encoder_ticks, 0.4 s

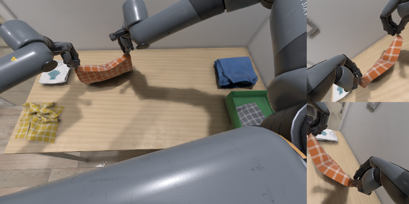R joints 97 49 -109 103 61 -41 75, 623 -32 204, -7 -1 -100, 95 31 -7, 0, tips 17 42 121, 24 57 124, 6 54 123, -13 51 121. L joints 49 70 -59 116 53 -60 53, 593 193 209, -8 -2 -100, -98 17 8, 0, tips 17 -44 121, 24 -57 124, 6 -56 124, -13 -52 121. Torso joints 708. Base. Camera 112 -17 662, 44 -12 -89, -26 -96 0
3151,2610,804,3225,2742,1587,2898,0,17,42,121,24,57,124,6,54,123,-13,51,121,2609,2845,1382,3366,2654,1361,2656,0,17,-44,121,24,-57,124,6,-56,124,-13,-52,121,708,0,0,2048

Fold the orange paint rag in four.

3215,2725,795,3352,2820,1582,2816,0,20,61,112,23,42,118,6,49,121,-13,51,121,2639,2885,1399,3475,2703,1291,2710,0,20,-62,113,23,-42,118,6,-50,121,-13,-52,121,708,0,0,2048
